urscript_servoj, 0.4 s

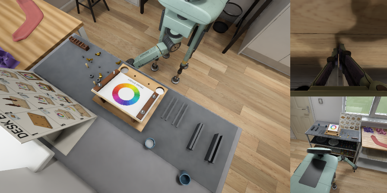R joints 28 69 119 62 120 61 67, 582 -472 24, 35 2 -94, -5 100 0, 2. Torso joints 191. Base. Camera 990 241 1375, -34 -18 -92, -57 82 5
servoj([0.4887, 1.2036, 2.0836, 1.0867, 2.1019, 1.0709, 1.1622])
rq_move(252)
set_torso([0.191])
set_base([0.000, 0.000, 0.0000])

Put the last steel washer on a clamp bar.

servoj([0.4820, 1.2135, 2.0829, 1.1042, 2.1007, 1.0792, 1.1580])
rq_move(255)
